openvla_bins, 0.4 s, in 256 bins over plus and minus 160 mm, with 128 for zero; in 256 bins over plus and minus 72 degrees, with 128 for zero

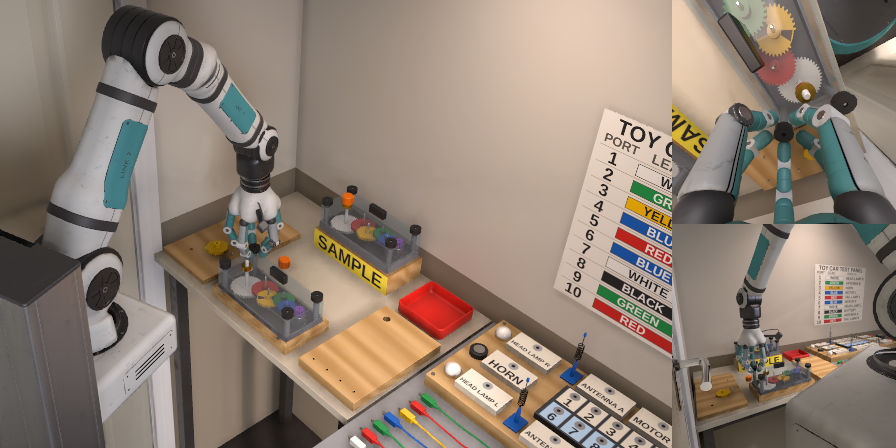R -170 46 1713, -7 82 57, -76 -41 50, 31, tips 0 -24 146, 23 -8 147, 14 19 146, -14 19 146, -22 -7 146. Base. Camera 1928, 7 -82 -58

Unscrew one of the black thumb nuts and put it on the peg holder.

128 128 128 123 192 174 52 128 128 128 128 128 128 128 128 128 128 128 128 127 128 128 128 128 128
